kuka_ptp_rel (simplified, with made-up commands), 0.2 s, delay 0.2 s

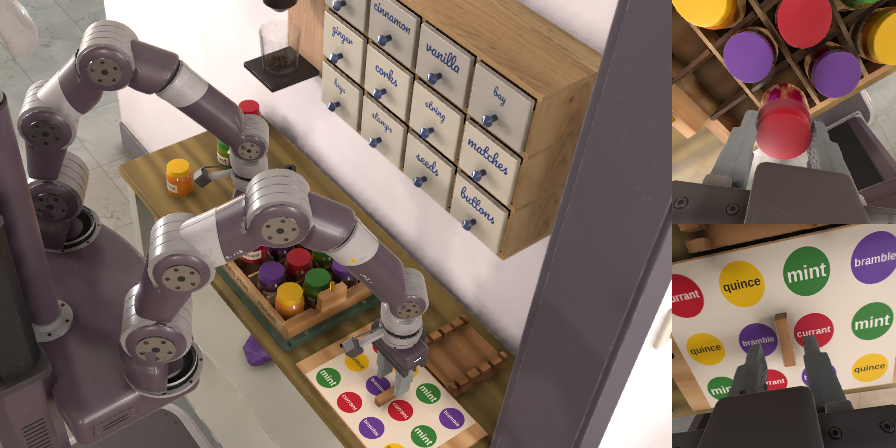R joints 31 18 29 95 1 39 -32, 391 -388 58, 1 1 -100, 0 -100 -1, 36. L joints -34 6 24 104 0 46 -12, 349 -6 126, 0 0 -100, -71 -70 0, 47. Torso joints 553. Base. Camera -298 -1073 1357, 45 56 -70, 81 -59 4

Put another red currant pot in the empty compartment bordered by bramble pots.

R: PTP_REL {A1 0.00, A2 -0.22, A3 0.06, A4 -0.13, A5 0.00, A6 0.29, A7 0.00}
L: PTP_REL {A1 -0.14, A2 0.82, A3 0.86, A4 0.14, A5 0.00, A6 -1.81, A7 0.13}
L: GRIP(36.9)
SET_torso({t1 -1.6})
